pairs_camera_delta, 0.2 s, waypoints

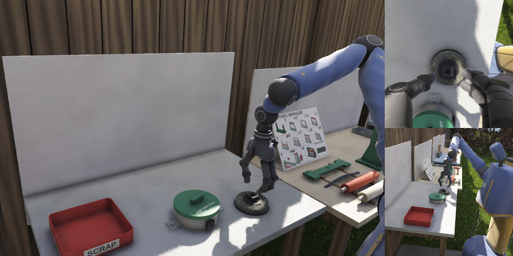R 229 202 1109, -7 93 35, 56 33 -76, 55, tips 0 -39 177, 15 37 178, -15 38 178. Base. Camera 652, 6 -94 -35

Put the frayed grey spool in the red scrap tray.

position x=-1 y=+2 z=+1 rotation rx=+0.0 ry=-0.2 rz=-0.1 grip=-1 thumb thumb_x=+0 thumb_y=+0 thumb_z=+0 index index_x=+0 index_y=+0 index_z=+0 middle middle_x=+0 middle_y=+0 middle_z=+0
